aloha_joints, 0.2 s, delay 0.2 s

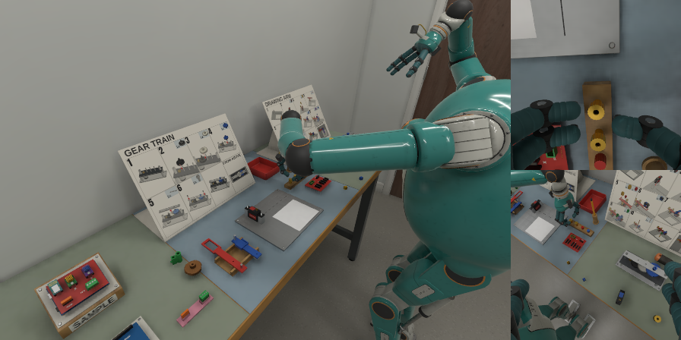R joints 65 91 13 136 -56 90 -48, 286 -199 407, 45 44 -78, 61 -79 -9, 126, tips 0 -75 146, 12 74 147, -12 74 147. L joints 77 47 -62 88 -99 92 49, 496 156 37, -8 1 -100, 99 -10 -8, 26, tips 0 22 129, 12 -21 131, -12 -21 131. Torso joints 467. Base. Camera 31 897 589, 57 -64 -51, -76 -65 -2
[1.344, 0.813, -1.086, 1.535, -1.733, 1.611, 0.864, 0.21, 0.000, 0.022, 0.129, 0.012, -0.021, 0.131, -0.012, -0.021, 0.131, 1.142, 1.593, 0.219, 2.380, -0.985, 1.568, -0.838, 1.00, 0.000, -0.075, 0.146, 0.012, 0.074, 0.147, -0.012, 0.074, 0.147, 0.467, 0.000, 0.000, 0.000]

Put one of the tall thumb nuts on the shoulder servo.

[1.328, 0.803, -1.096, 1.525, -1.750, 1.590, 0.859, 0.21, 0.000, 0.022, 0.129, 0.012, -0.021, 0.130, -0.012, -0.021, 0.130, 1.142, 1.593, 0.219, 2.380, -0.985, 1.568, -0.838, 1.00, 0.000, -0.075, 0.146, 0.012, 0.074, 0.147, -0.012, 0.074, 0.147, 0.467, 0.000, 0.000, 0.000]
